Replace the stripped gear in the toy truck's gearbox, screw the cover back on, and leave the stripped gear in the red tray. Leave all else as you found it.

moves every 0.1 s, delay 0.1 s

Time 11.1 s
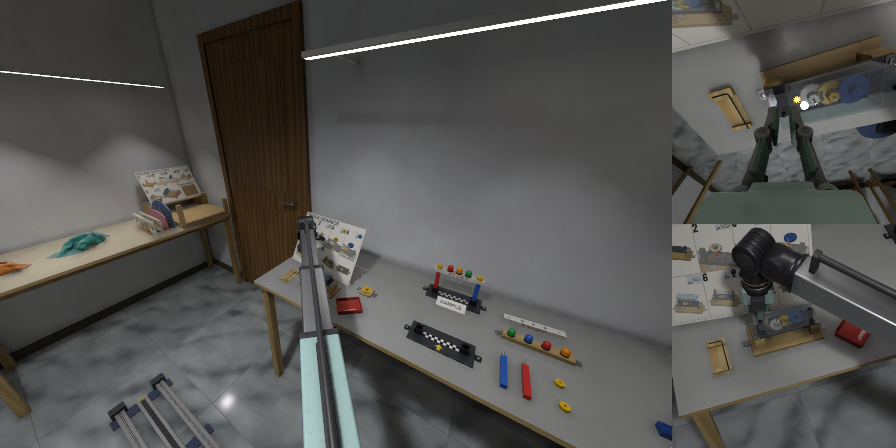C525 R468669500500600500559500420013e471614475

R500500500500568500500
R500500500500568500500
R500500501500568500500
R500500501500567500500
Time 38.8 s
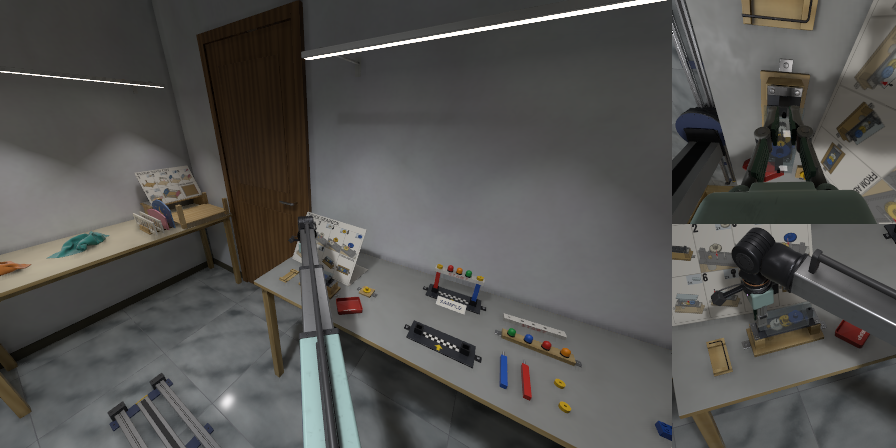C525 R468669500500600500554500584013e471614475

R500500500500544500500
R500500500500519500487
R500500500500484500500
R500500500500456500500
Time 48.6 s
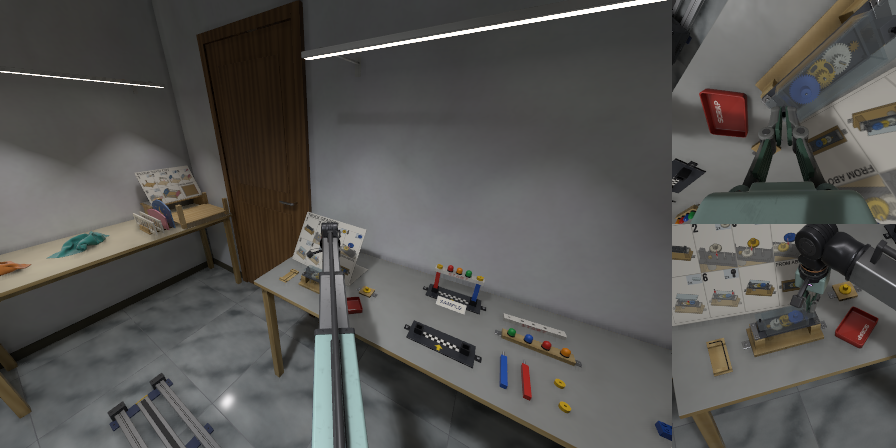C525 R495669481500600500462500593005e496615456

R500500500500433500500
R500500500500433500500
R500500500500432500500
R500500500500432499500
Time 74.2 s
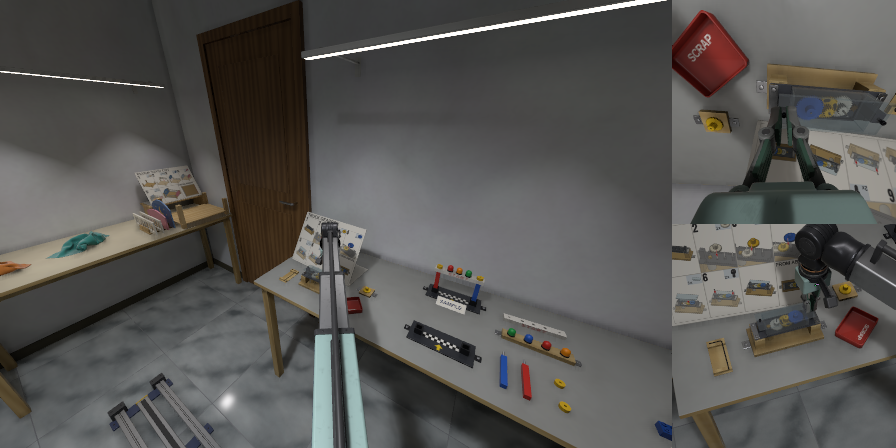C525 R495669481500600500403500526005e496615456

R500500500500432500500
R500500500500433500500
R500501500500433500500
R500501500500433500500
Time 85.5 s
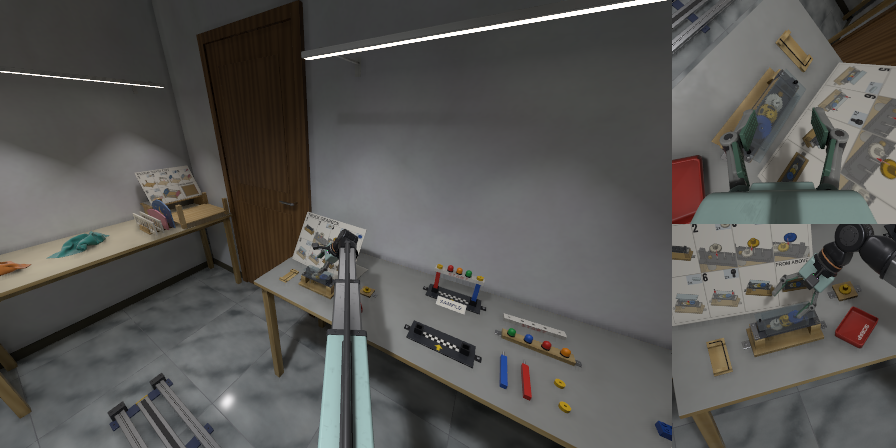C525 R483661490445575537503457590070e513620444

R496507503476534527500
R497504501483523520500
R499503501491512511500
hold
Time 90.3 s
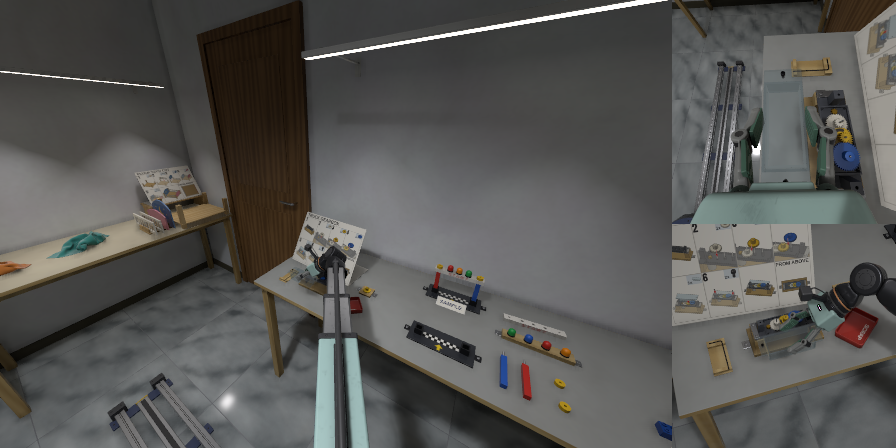C525 R463668472437564543556500583053e500632423

R496554496
R500545499
R500530500
R501518500
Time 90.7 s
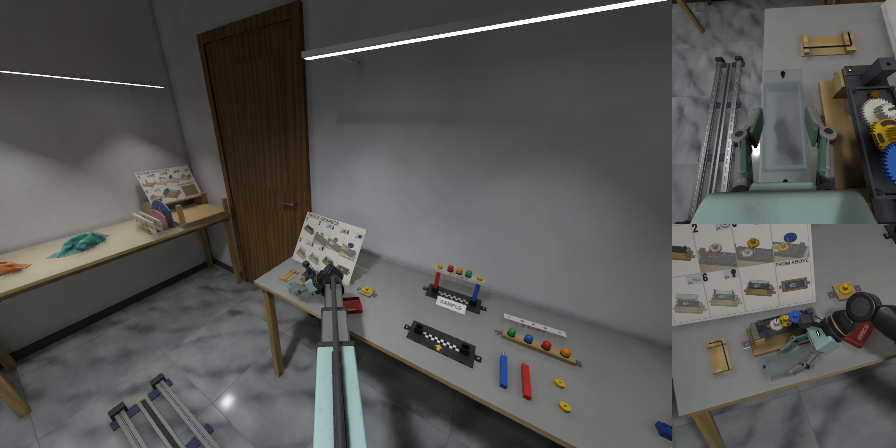C525 R462684471436564543556500583053e499645422

hold
R500503500500500499517
R500501500
hold
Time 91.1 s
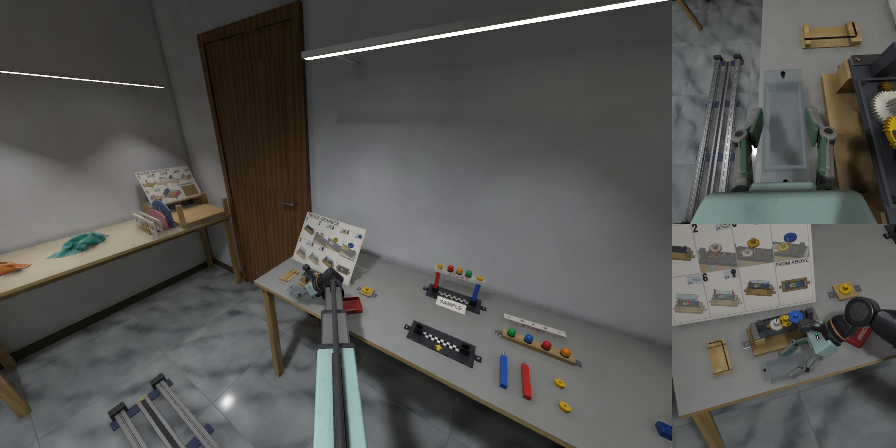C525 R462687471437565543556500583056e499648422

hold
hold
hold
R500492500
R500483500
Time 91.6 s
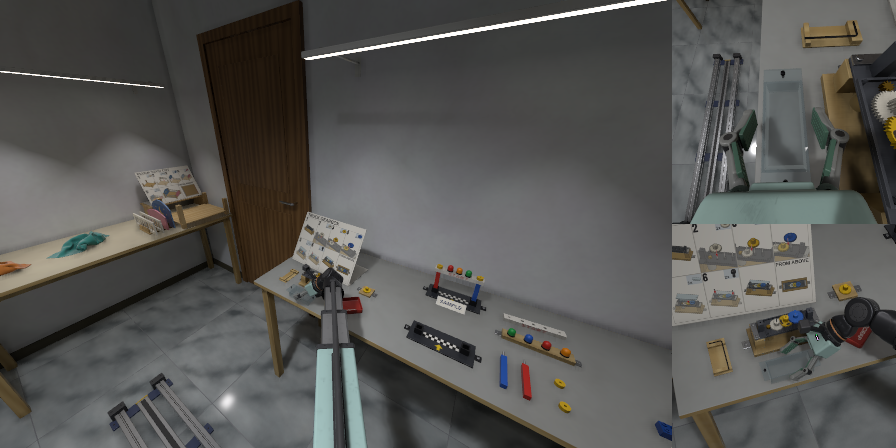C525 R462687471437565543556500583070e499648422

R501468500
R503457501500500500460
R511451506
R520454512
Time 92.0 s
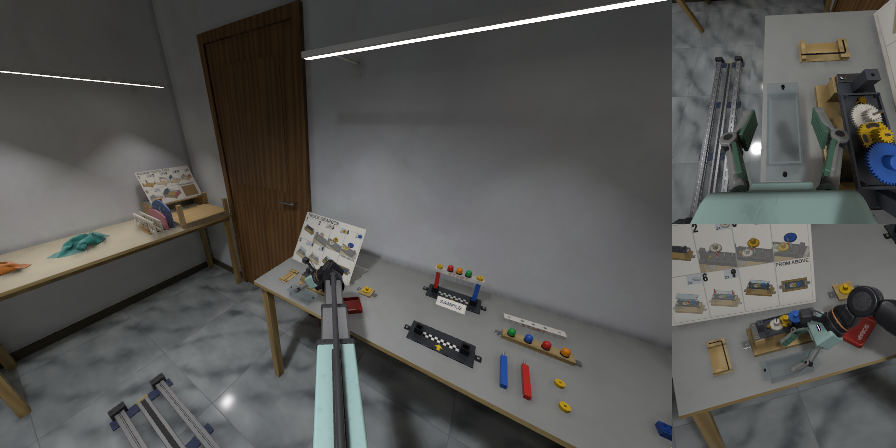C525 R463673471437565543556500583067e500636422

R533467520
R541480526
R547491529
R546496528
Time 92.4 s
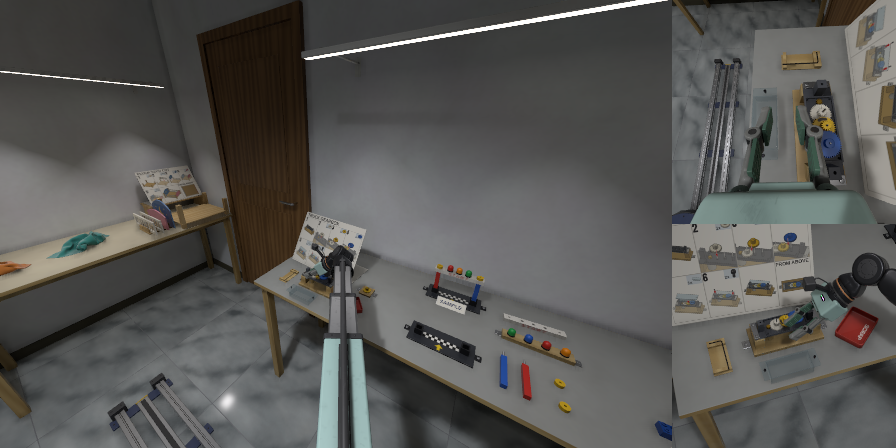C525 R477664479437565543556500583030e511628430

R538499522
R527499516
R514500508
R506500504
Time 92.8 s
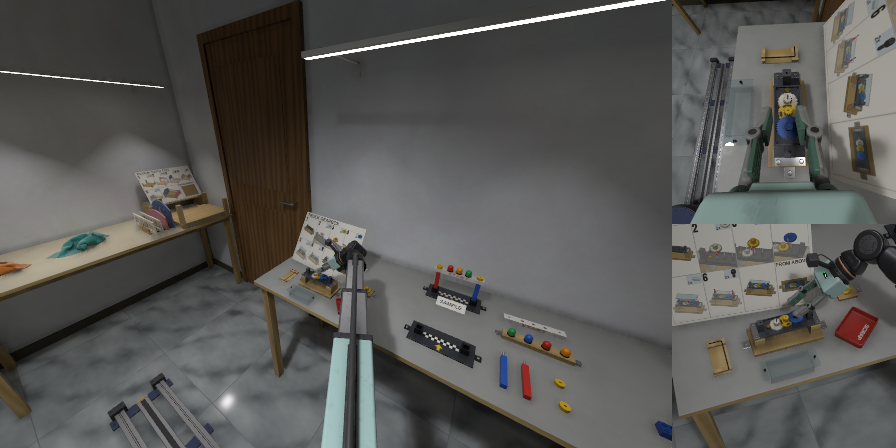C525 R488664486437565542556500583030e521628437

hold
R500500500
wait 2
R500504500
R500509500
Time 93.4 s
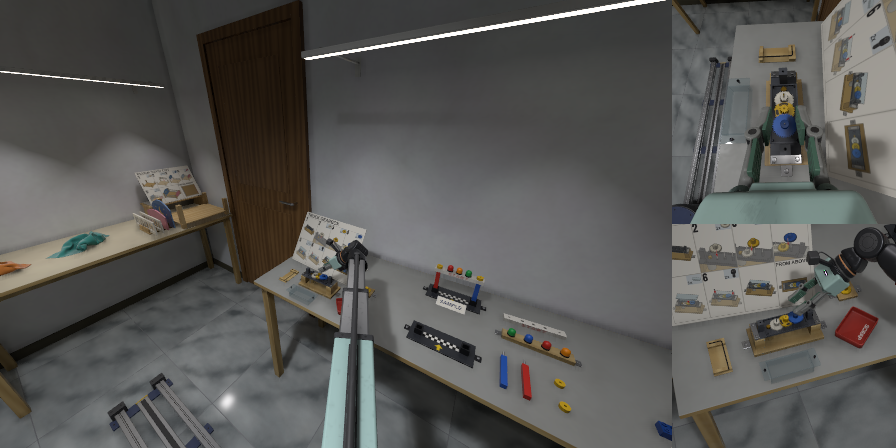C525 R488664486437565543556500583030e521628437

R500515500
R500517500
R500516500
R500514500
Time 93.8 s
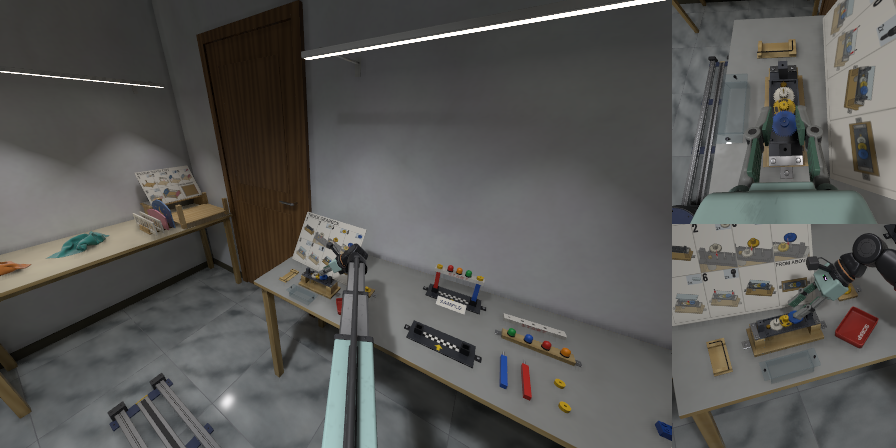C525 R488669486437565543556500583030e521632437

R500509500
hold
hold
R500500500500500500470
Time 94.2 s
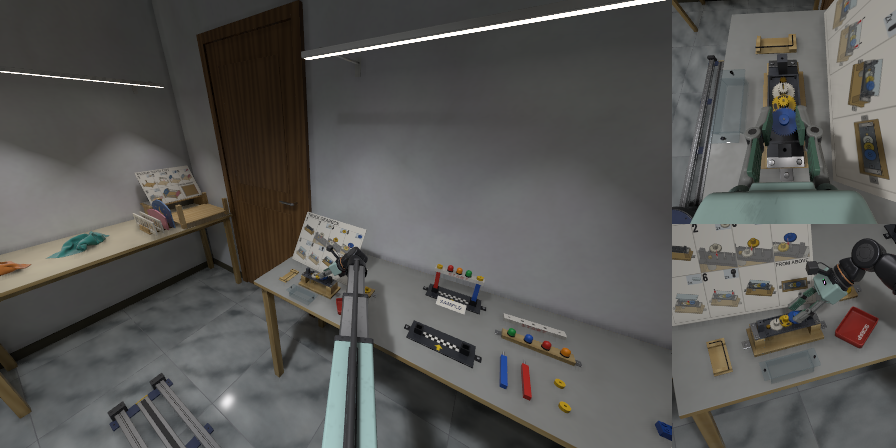C525 R488672486437565543556500583030e521635437

hold
hold
hold
hold
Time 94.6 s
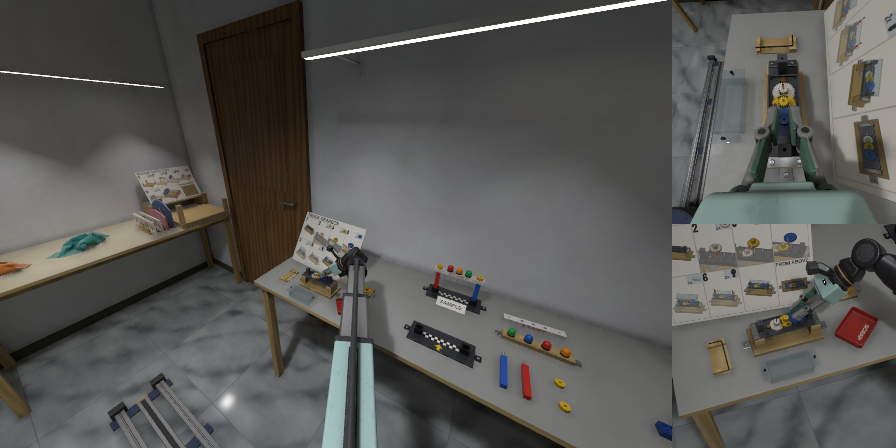C525 R488672486437565543556500583013e521635437

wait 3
R500494500
R500487499
R500479492
R500477483
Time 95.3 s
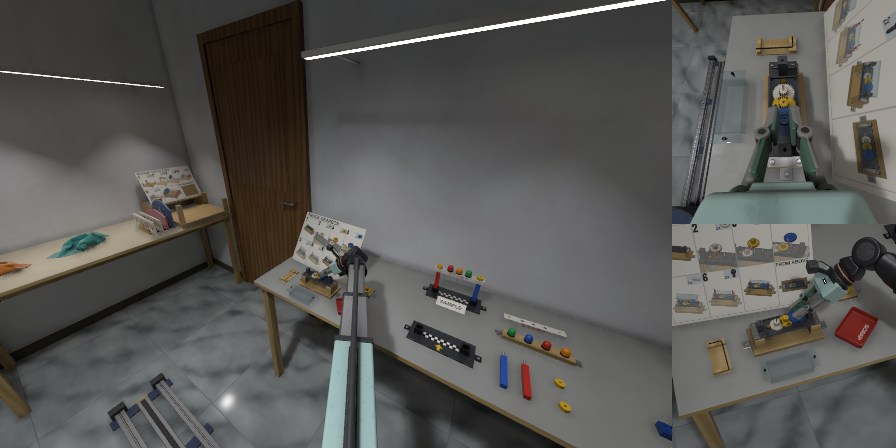C525 R488670486437565543556500583013e521633437

R501482465
R502491451
R502504444
R502514444500501500500
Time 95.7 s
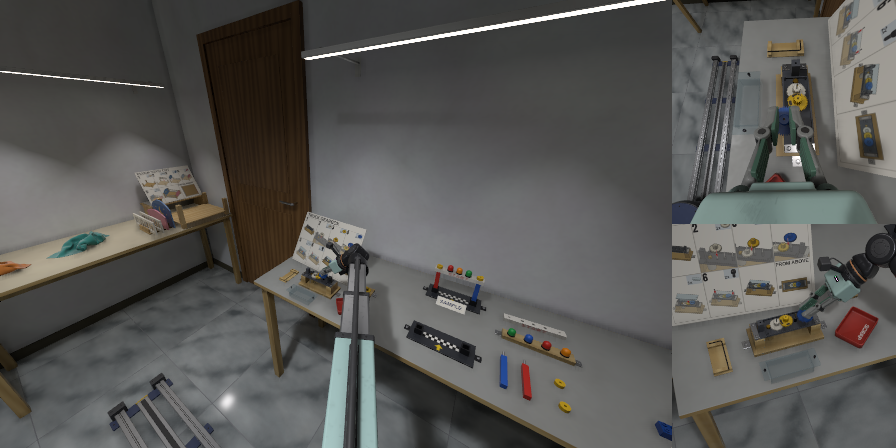C525 R489663473437565543556500583013e521628421

R502529455
R502542466
R501550479
R501550487
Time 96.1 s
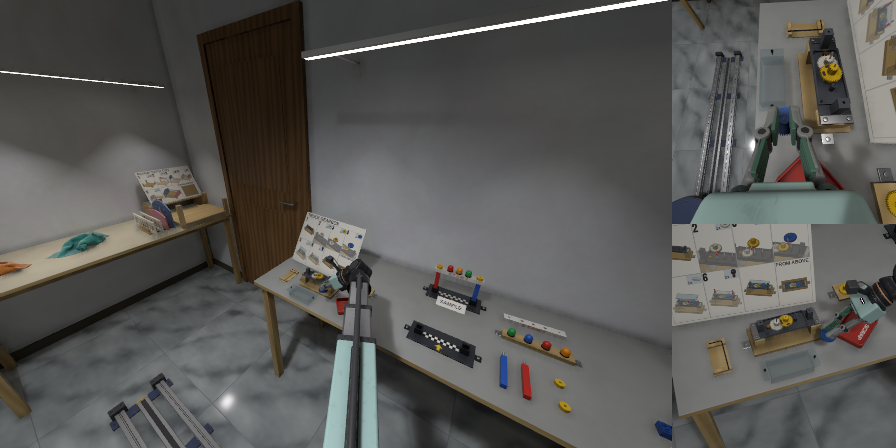C525 R489672459437565543557500582013e521635409

R501538493
R501526497
R500516499
R500510500
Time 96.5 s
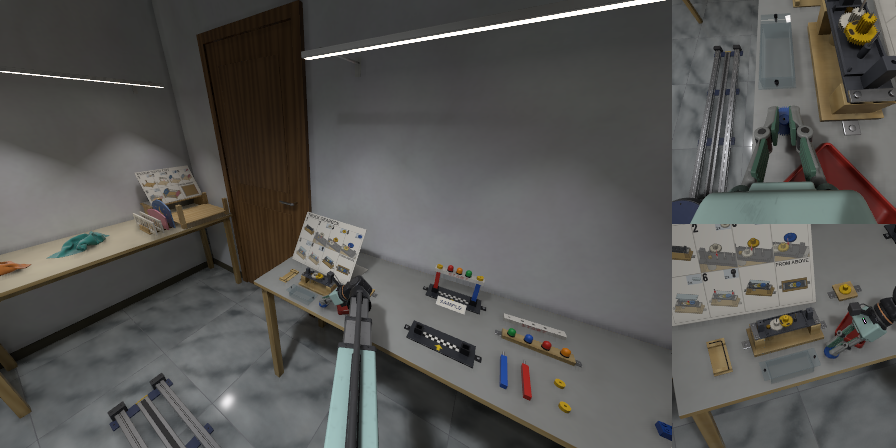C525 R489687455437565543557500582013e521649406

R500506500
R500503500500501500517
hold
hold
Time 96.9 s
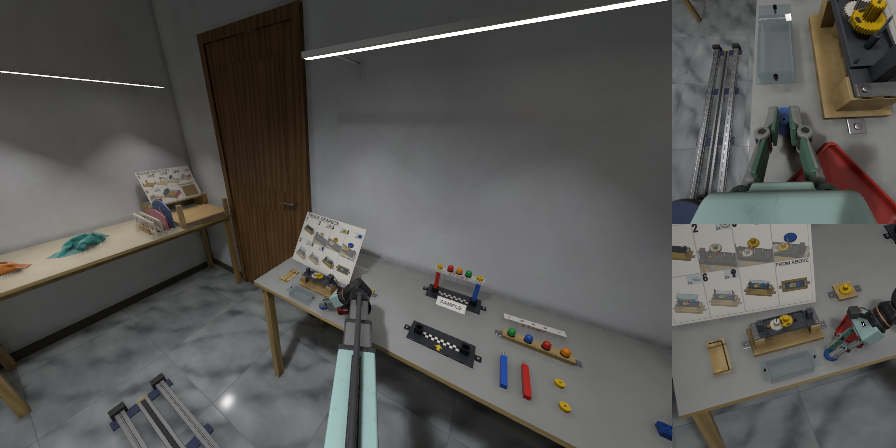C525 R489689455438565544557500582021e521650406

hold
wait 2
R500490500
R500479500
R500462500
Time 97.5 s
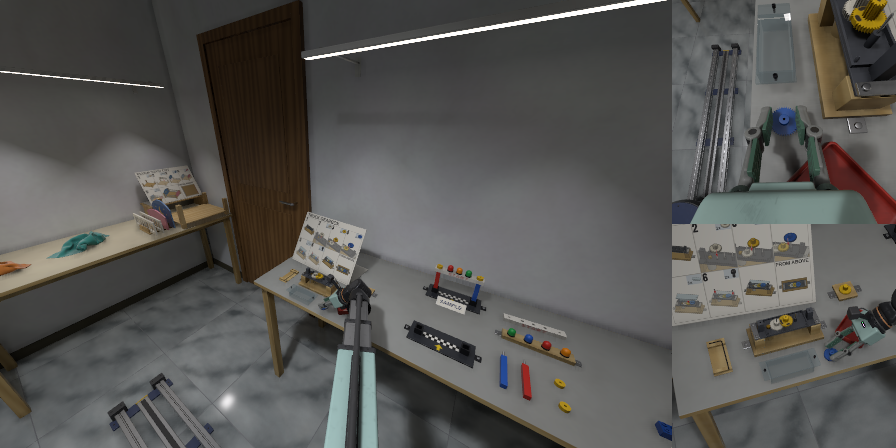C525 R489688455438565544557500582030e521647406

R499450503
R497446515500499500500
R494451529
R491468545
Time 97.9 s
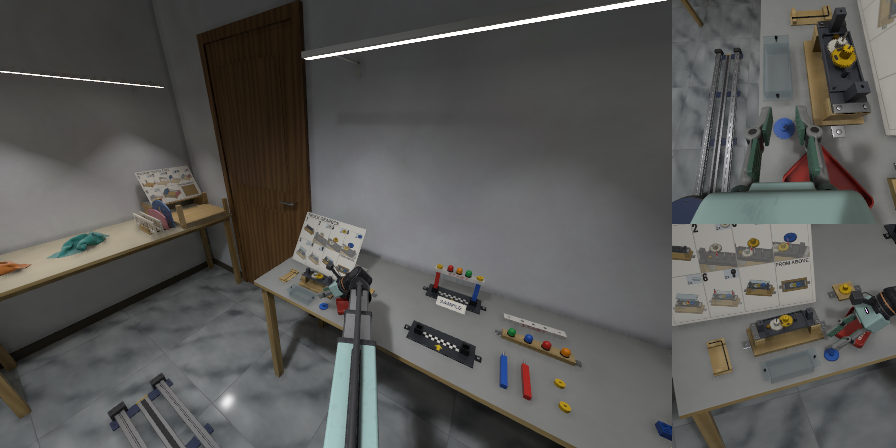C525 R489673457438565544557500582030e521636407

R489484556500499501500
R487495561
R487500561
R489501550
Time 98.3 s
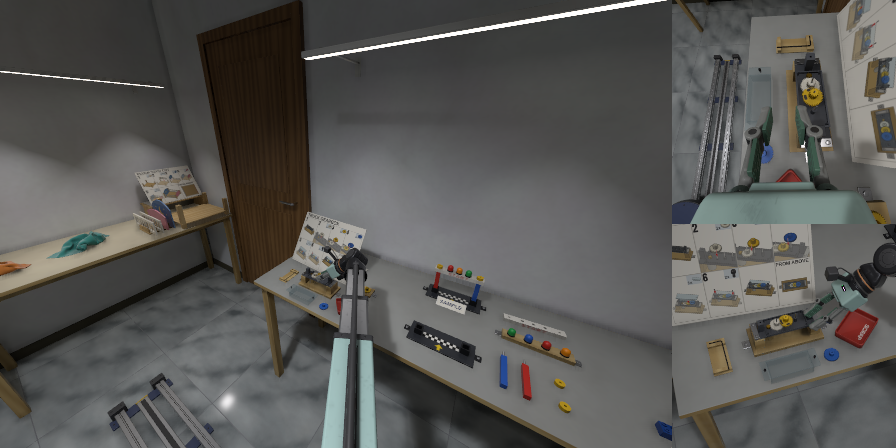C525 R485665477437565542556500583030e518629431

R493501537
R496500520
hold
hold
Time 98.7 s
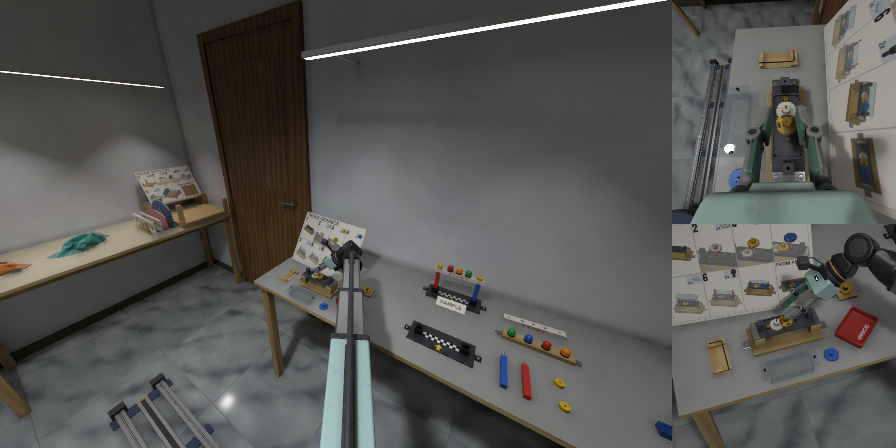C525 R483665489437565542556500583030e517629440

R500500500500499500500
hold
hold
R500504500
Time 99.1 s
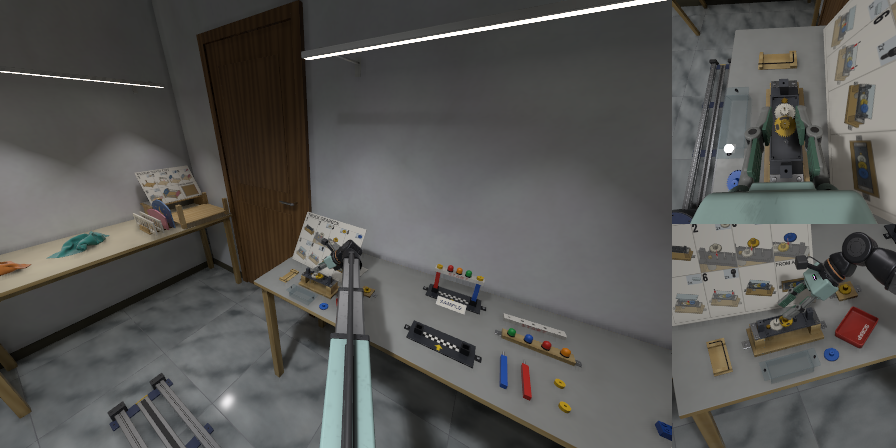C525 R482665490436565542555500583030e517629441

R500509500
R500515500
R500517500
R500517499
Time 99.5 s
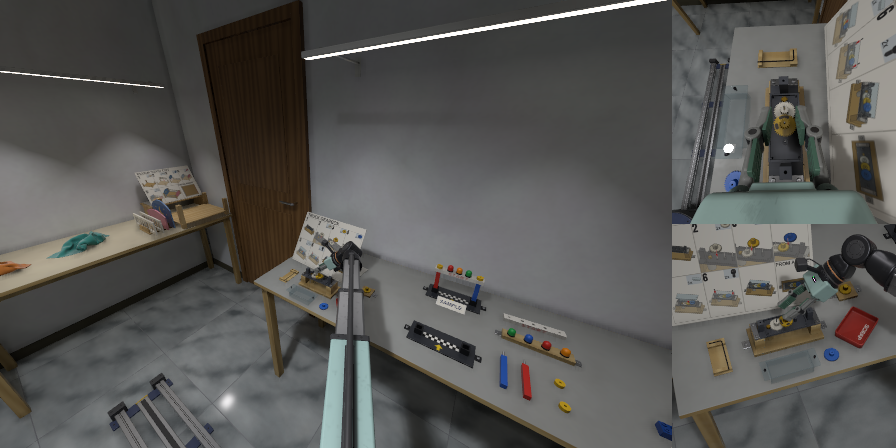C525 R482669490436565542555500583030e517633441

R500514500
R501509500
hold
hold
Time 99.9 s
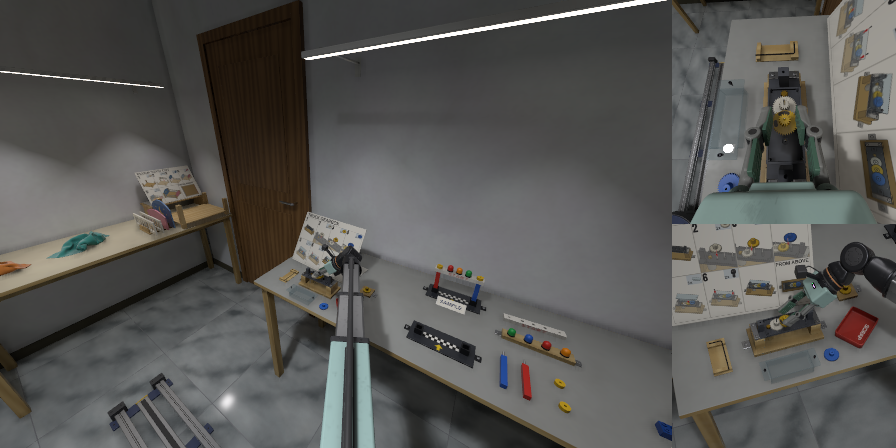C525 R482673490436565542555500583030e517636441

R500500500500501500470
hold
hold
hold
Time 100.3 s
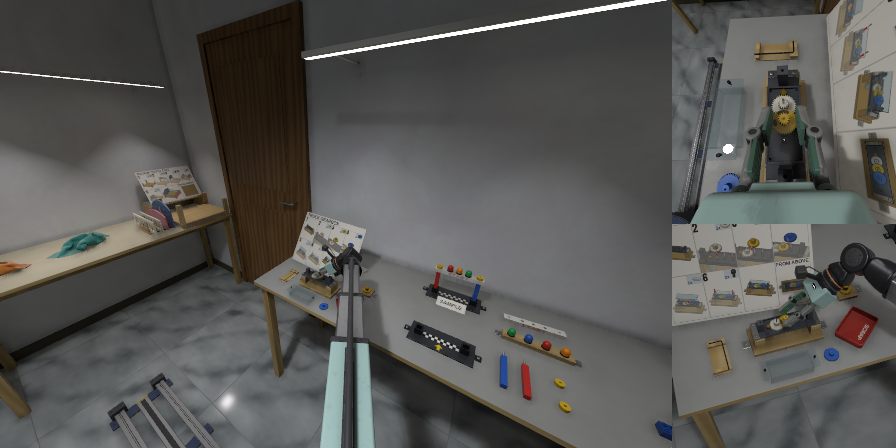C525 R483673490437565542556500583030e517636441

hold
hold
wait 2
R500493500
R500485499
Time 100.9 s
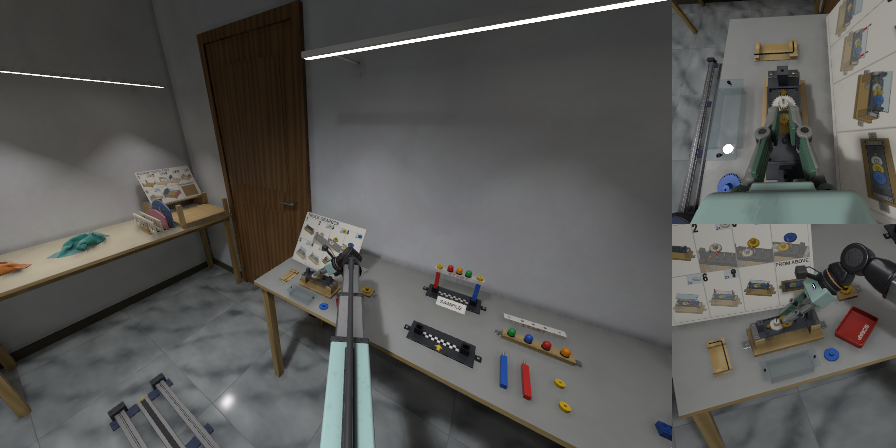C525 R483673490437565543556500583012e517636441

R502475497
R507471493
R521477479500502500500
R535488465500504500500
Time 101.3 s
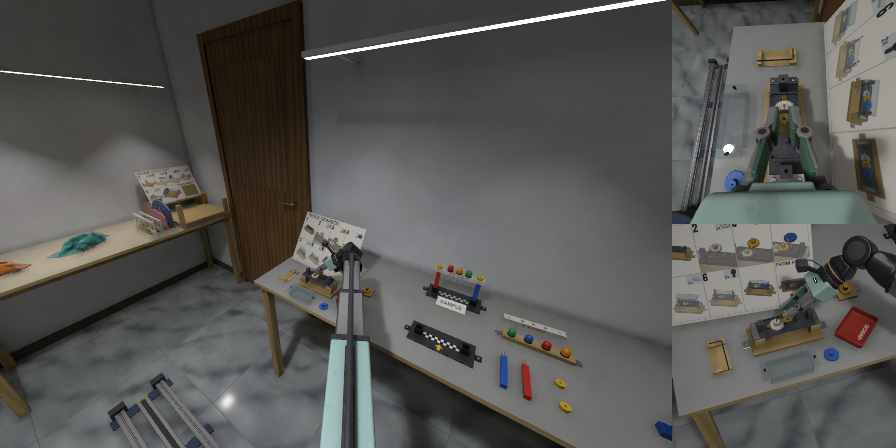C525 R484665488437565543556500583012e519628438

R544498456500506500500
R546503453500506500500
R546510453500506500500
R545518455500506500500
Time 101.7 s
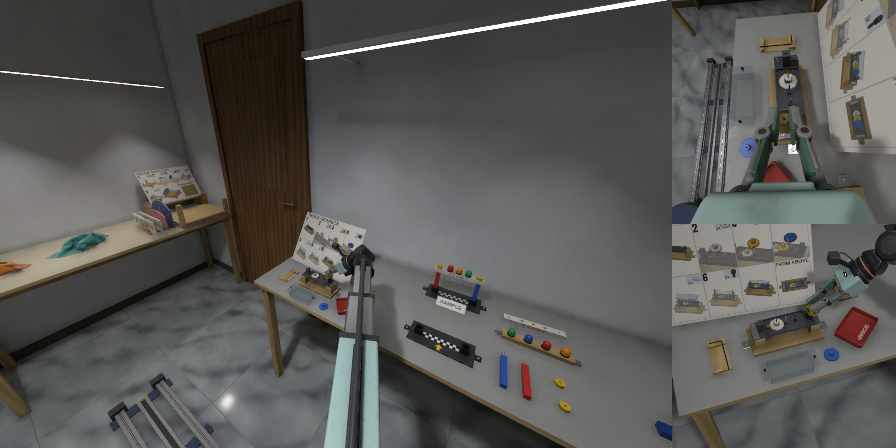C525 R499664473440565547562500579012e530629419

R542527457500507500500
R538532462500506500500
R531531470500505499500
R522524479500504499500
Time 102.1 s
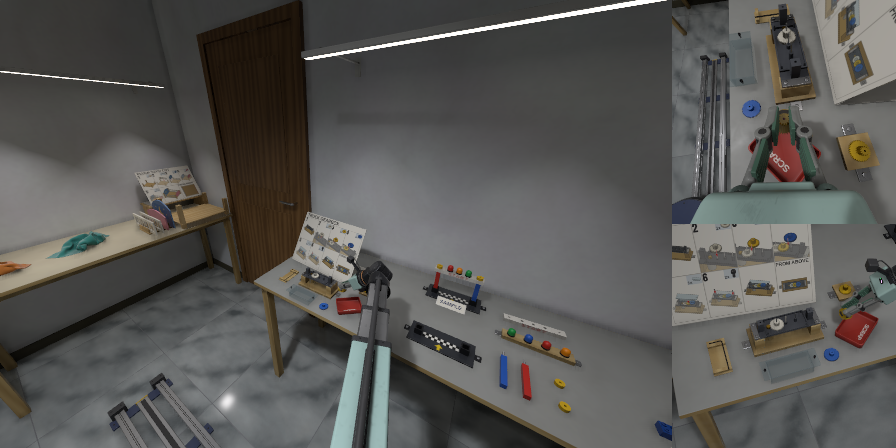C525 R512672459443564551567500574012e538635406

R512515488
hold
hold
hold
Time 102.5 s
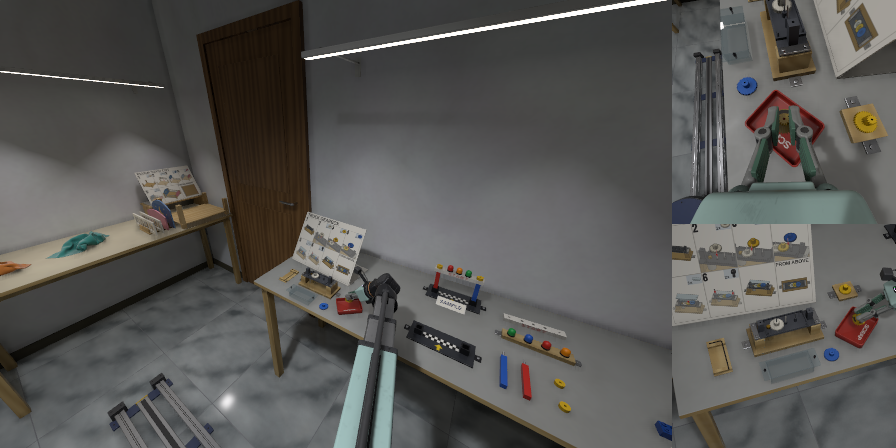C525 R518678454445564553569499572012e542641399

hold
R500509500
R500518500
R500523500
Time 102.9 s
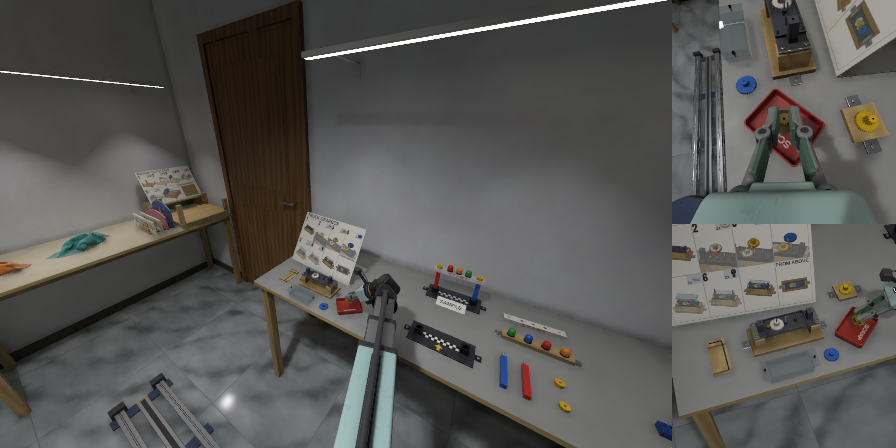C525 R518680454445565553569499572012e541641400

R500521500
R500517499
R500513500
R500507500
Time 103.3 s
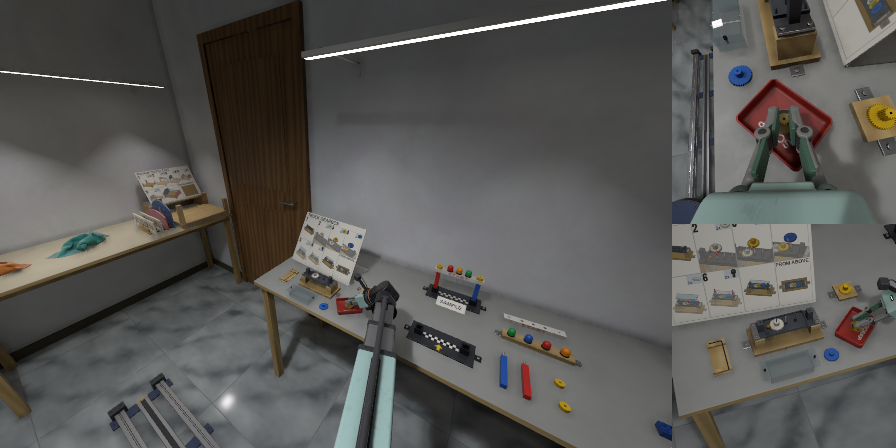C525 R518687454445564553569499572012e542648399

R500503500499500500518
hold
hold
hold
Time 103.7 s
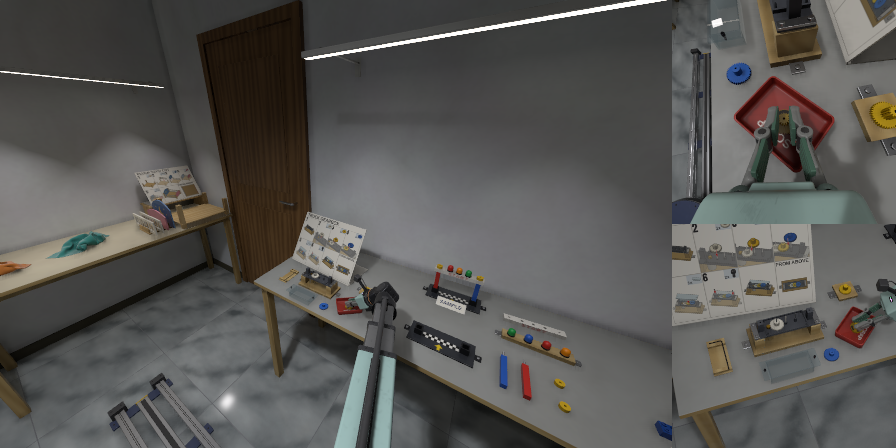C525 R518688454445565553569500572018e542649400

hold
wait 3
R500491500
R501481502
R509470510500501500500
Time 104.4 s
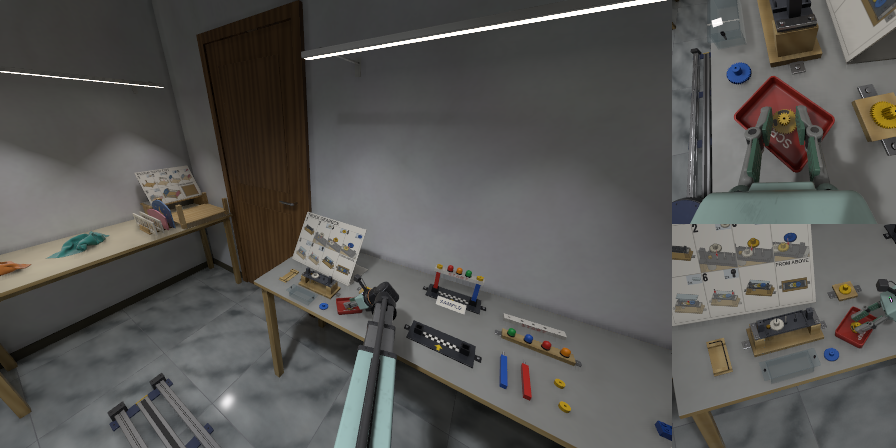C525 R518688454445565553569500572030e542648400

R519466520500502500500
R530477533500504500500
R538491542500505500500
R542502547500506500500
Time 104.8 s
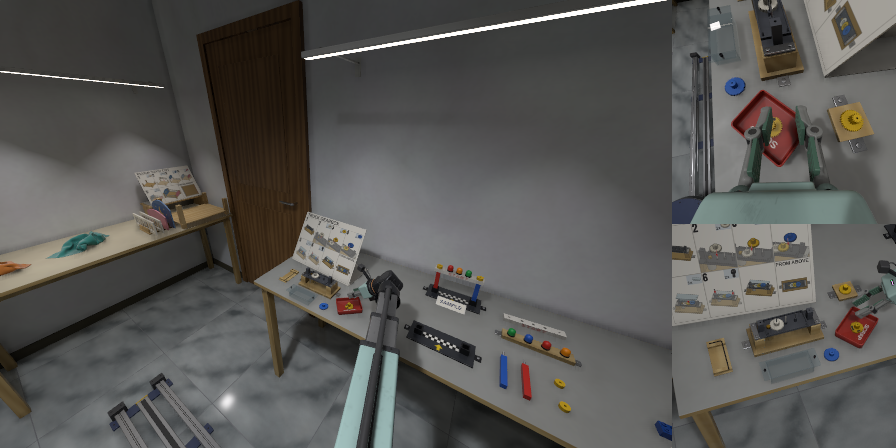C525 R525677461447565554572500570030e549639409

R542505546500505500500
R535504538501504500500
R526503527501503500500
R514502515
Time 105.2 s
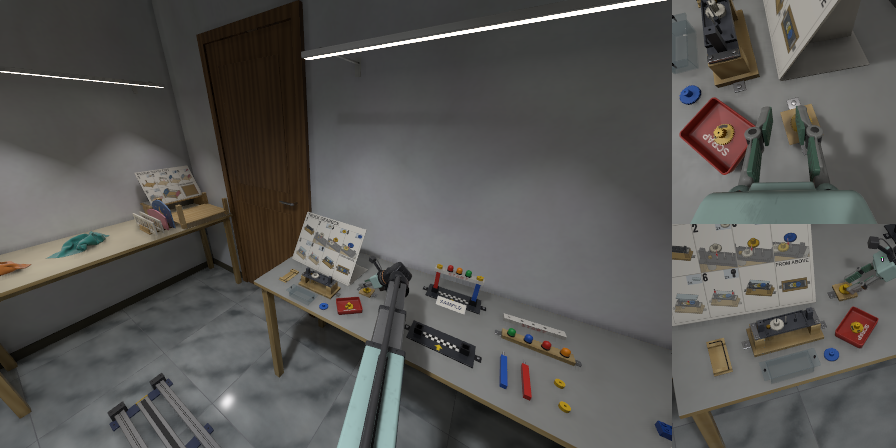C525 R538678475450565557575500566030e558640419

R505501506500501500500
R501501502500501500500
R500500500
hold
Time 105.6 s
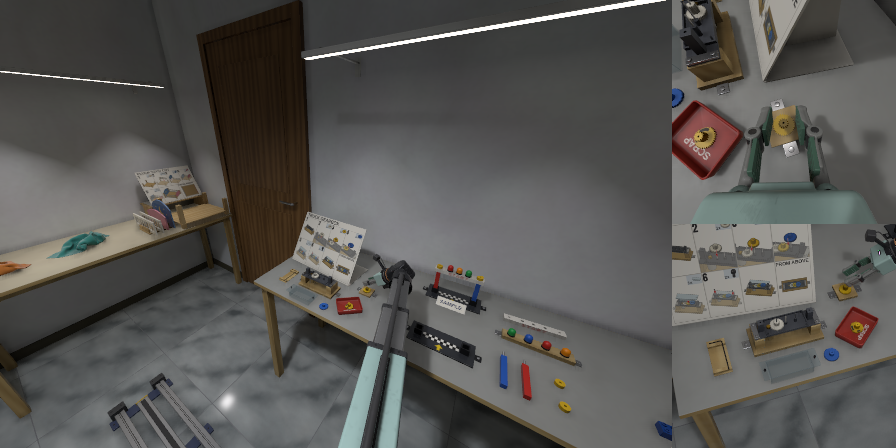C525 R541679479451565558576500565030e560641422

hold
R500504500
R499509500
R499515500
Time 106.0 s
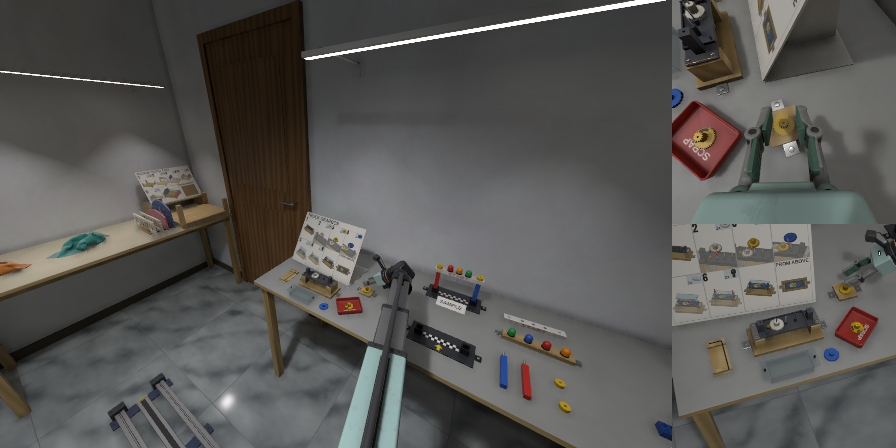C525 R541679479451565558576500564030e560641422

R498517500
R499516500
R499514500
hold
